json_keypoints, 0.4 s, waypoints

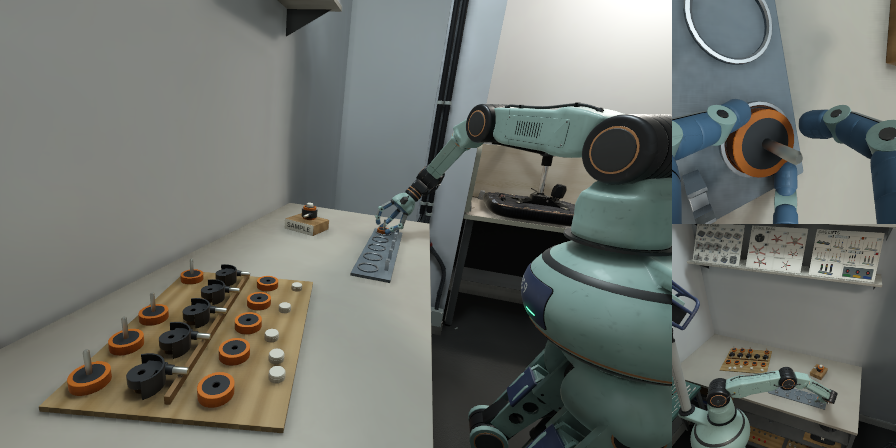R 458 -500 40, 57 29 -77, 73 -62 31, 44, tips 0 -34 146, 18 10 143, -29 19 146. Base. Camera 340 711 391, 23 -93 -29, -96 -26 9
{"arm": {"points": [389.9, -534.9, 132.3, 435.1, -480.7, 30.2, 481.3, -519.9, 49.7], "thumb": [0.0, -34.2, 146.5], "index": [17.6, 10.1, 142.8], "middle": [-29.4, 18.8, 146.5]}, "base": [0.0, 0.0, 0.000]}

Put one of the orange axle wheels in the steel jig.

{"arm": {"points": [389.9, -535.0, 138.0, 429.7, -476.2, 33.6, 486.6, -524.5, 57.6], "thumb": [0.0, -43.6, 146.6], "index": [28.6, 16.5, 144.3], "middle": [-37.6, 23.1, 146.6]}, "base": [-0.3, 0.1, 0.000]}
